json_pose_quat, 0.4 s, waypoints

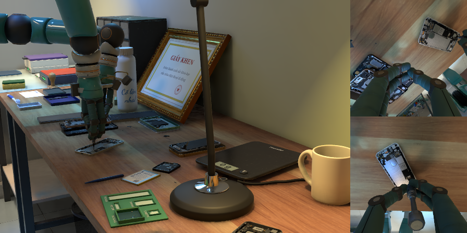R 505 -97 53, 1 0 -100, 9 -100 1, 3, tips 0 -9 145, 12 9 146, -12 13 145. L 562 49 56, -29 -12 -95, -70 -65 29, 0, tips 0 6 145, 12 -4 146, -12 -3 146. Base. Camera 172 -1256 391, 43 87 -25, 90 -45 -2
{"right": {"position": [0.505, -0.097, 0.053], "rotation": [0.002, 0.999, 0.043, 0.007], "gripper": 0.003, "thumb": [0.000, -0.009, 0.145], "index": [0.012, 0.009, 0.146], "middle": [-0.012, 0.013, 0.145]}, "left": {"position": [0.562, 0.049, 0.056], "rotation": [0.112, 0.903, -0.400, -0.108], "gripper": 0.000, "thumb": [0.000, 0.006, 0.145], "index": [0.012, -0.004, 0.146], "middle": [-0.012, -0.003, 0.146]}, "base": [0.000, 0.000, 0.000]}

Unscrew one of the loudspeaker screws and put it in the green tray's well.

{"right": {"position": [0.505, -0.097, 0.057], "rotation": [0.002, 0.999, 0.046, 0.006], "gripper": 0.000, "thumb": [0.000, 0.006, 0.138], "index": [0.012, 0.003, 0.144], "middle": [-0.012, -0.005, 0.137]}, "left": {"position": [0.563, 0.048, 0.056], "rotation": [0.115, 0.903, -0.400, -0.106], "thumb": [0.000, 0.004, 0.144], "index": [0.012, -0.002, 0.145], "middle": [-0.012, -0.002, 0.146]}, "base": [0.001, 0.000, 0.000]}
